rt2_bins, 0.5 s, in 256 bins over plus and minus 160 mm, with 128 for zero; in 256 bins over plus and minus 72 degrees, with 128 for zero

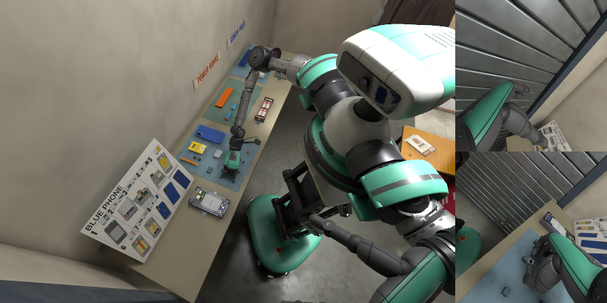R 320 -178 -2, 2 7 -100, 39 92 7, 8, tips 17 31 107, 18 64 108, 6 43 74, -10 40 66, -22 39 59. L 333 321 686, 73 -55 -40, -61 -79 -3, 96, tips 15 12 123, 21 -106 124, 4 -106 125, -13 -107 122, -28 -104 102. Base. Camera 431 342 1000, -8 -55 -83, -98 17 -2

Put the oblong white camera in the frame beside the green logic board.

0 127 127 127 128 128 128 253 128 132 128 128 123 128 128 128 128 128 128 128 128 128 128 128 128 128 128 128 128 0 128 128 128 128 128 128 128 128 128 128 128 128 128 128 128 128 128 128
